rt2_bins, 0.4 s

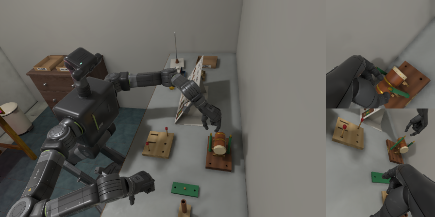R 460 -282 173, 0 0 -100, 34 94 0, 70, tips 15 -13 123, 15 102 125, 6 44 74, -10 40 67, -21 39 60. L 649 91 193, 1 0 -100, -99 11 -1, 16, tips 15 -25 124, 15 -69 126, 6 -43 74, -10 -40 66, -21 -39 60. Base. Camera 757 -578 925, -35 67 -66, 92 37 -12

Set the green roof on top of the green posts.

0 138 140 125 128 128 139 123 128 142 129 128 115 129 128 128 128 128 129 128 128 128 128 119 137 138 128 128 130 213 128 128 128 128 128 128 128 128 128 128 128 128 128 128 128 128 128 128
